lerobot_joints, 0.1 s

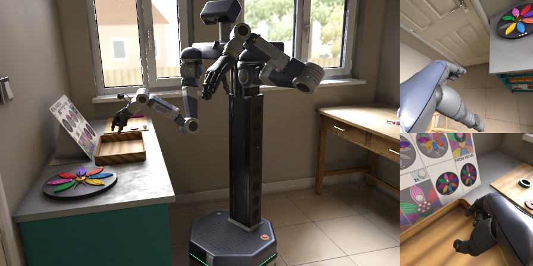R joints -25 18 41 111 -39 -86 71, 472 -378 93, 47 -1 -88, -2 -100 0, 35, tips 15 12 124, 15 81 125, 6 43 74, -10 40 66, -21 39 60. L joints 79 95 -47 116 91 -97 37, 394 298 343, 0 0 -100, -100 0 0, 96, tips 15 12 123, 21 -106 124, 4 -106 125, -13 -107 122, -28 -104 102. Torso joints 555. Base. Camera 1234 1152 547, -63 -72 -28, -74 67 -4
{"right_j1.pos": -24.8, "right_j2.pos": 18.1, "right_j3.pos": 41.1, "right_j4.pos": 111.1, "right_j5.pos": -39.2, "right_j6.pos": -85.6, "right_j7.pos": 71.0, "right_grip.pos": 36, "right_thumb_x.pos": 15.2, "right_thumb_y.pos": 12.2, "right_thumb_z.pos": 124.4, "right_index_x.pos": 15.1, "right_index_y.pos": 81.0, "right_index_z.pos": 125.3, "right_middle_x.pos": 6.0, "right_middle_y.pos": 43.1, "right_middle_z.pos": 73.7, "right_ring_x.pos": -9.9, "right_ring_y.pos": 40.0, "right_ring_z.pos": 65.9, "right_little_x.pos": -21.2, "right_little_y.pos": 38.9, "right_little_z.pos": 59.5, "left_j1.pos": 79.5, "left_j2.pos": 94.7, "left_j3.pos": -47.0, "left_j4.pos": 115.9, "left_j5.pos": 90.6, "left_j6.pos": -97.0, "left_j7.pos": 37.0, "left_grip.pos": 100, "left_thumb_x.pos": 15.1, "left_thumb_y.pos": 12.0, "left_thumb_z.pos": 123.1, "left_index_x.pos": 21.1, "left_index_y.pos": -105.7, "left_index_z.pos": 124.2, "left_middle_x.pos": 4.0, "left_middle_y.pos": -106.2, "left_middle_z.pos": 125.3, "left_ring_x.pos": -12.5, "left_ring_y.pos": -106.9, "left_ring_z.pos": 121.5, "left_little_x.pos": -28.1, "left_little_y.pos": -104.4, "left_little_z.pos": 102.2, "t1.pos": 554.6, "forward.pos": 0.0, "left.pos": 0.0, "turn_left.pos": 0.0}

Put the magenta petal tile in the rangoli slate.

{"right_j1.pos": -19.4, "right_j2.pos": 15.1, "right_j3.pos": 44.9, "right_j4.pos": 114.9, "right_j5.pos": -34.8, "right_j6.pos": -85.4, "right_j7.pos": 65.7, "right_grip.pos": 36, "right_thumb_x.pos": 14.5, "right_thumb_y.pos": 11.5, "right_thumb_z.pos": 124.4, "right_index_x.pos": 15.1, "right_index_y.pos": 81.2, "right_index_z.pos": 125.3, "right_middle_x.pos": 5.8, "right_middle_y.pos": 43.3, "right_middle_z.pos": 73.4, "right_ring_x.pos": -9.9, "right_ring_y.pos": 40.1, "right_ring_z.pos": 65.7, "right_little_x.pos": -21.0, "right_little_y.pos": 38.9, "right_little_z.pos": 59.6, "left_j1.pos": 79.4, "left_j2.pos": 94.7, "left_j3.pos": -47.1, "left_j4.pos": 115.9, "left_j5.pos": 90.6, "left_j6.pos": -97.0, "left_j7.pos": 37.0, "left_grip.pos": 100, "left_thumb_x.pos": 15.1, "left_thumb_y.pos": 12.0, "left_thumb_z.pos": 123.1, "left_index_x.pos": 21.1, "left_index_y.pos": -105.7, "left_index_z.pos": 124.2, "left_middle_x.pos": 4.0, "left_middle_y.pos": -106.2, "left_middle_z.pos": 125.3, "left_ring_x.pos": -12.5, "left_ring_y.pos": -106.9, "left_ring_z.pos": 121.5, "left_little_x.pos": -28.1, "left_little_y.pos": -104.4, "left_little_z.pos": 102.2, "t1.pos": 554.6, "forward.pos": 0.1, "left.pos": -0.2, "turn_left.pos": 0.0}
